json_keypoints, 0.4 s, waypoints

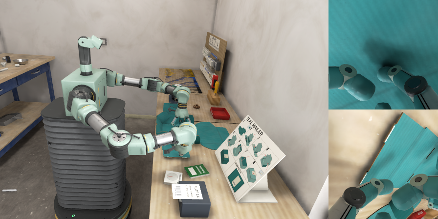R 561 -282 57, 0 58 -81, 0 81 58, 13, tips 0 6 144, 17 10 109, -17 9 109. L 594 26 16, 1 -8 -100, 1 100 -8, 9, tips 0 0 146, 17 -9 108, -16 -9 108. Base. Camera 420 -1216 721, 4 91 -42, 100 -2 6
{"right": {"points": [560.9, -352.2, 154.4, 560.8, -295.7, 47.3, 560.8, -268.7, 66.7], "thumb": [0.0, 5.6, 143.8], "index": [16.7, 9.6, 108.7], "middle": [-16.6, 9.4, 108.5]}, "left": {"points": [592.6, 35.2, 135.9, 594.1, 40.5, 15.2, 593.8, 11.2, 17.4], "thumb": [0.0, 0.4, 145.7], "index": [16.7, -9.1, 108.2], "middle": [-16.1, -9.5, 108.2]}, "base": [0.0, 0.0, 0.000]}

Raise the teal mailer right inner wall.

{"right": {"points": [561.9, -362.5, 106.8, 561.8, -304.2, 0.8, 561.9, -279.9, 18.4], "thumb": [0.0, 0.4, 146.6], "index": [16.8, 9.6, 108.8], "middle": [-16.3, 9.3, 109.0]}, "left": {"points": [592.0, 34.5, 116.6, 592.4, 48.9, -4.6, 591.9, 4.0, -1.6], "thumb": [0.0, 22.9, 155.1], "index": [16.2, -9.5, 108.2], "middle": [-16.2, -9.6, 108.1]}, "base": [-0.1, -0.3, -0.001]}
